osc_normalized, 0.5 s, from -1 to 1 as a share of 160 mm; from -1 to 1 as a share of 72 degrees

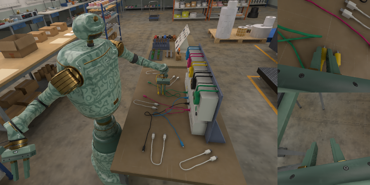R 34 -593 1027, 39 -54 -75, -81 -58 0, 32. L 369 380 880, 18 -64 -74, -96 -29 1, 13. Base. Camera 653 -684 1674, -35 73 -58, 92 40 -5

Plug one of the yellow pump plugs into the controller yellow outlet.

[0.581, -0.154, 0.403, 0.000, 0.000, 0.164, 0.42, 0.084, 0.055, 0.276, 0.003, 0.001, 0.173, 0.99, 0.000, 0.000, 0.000]
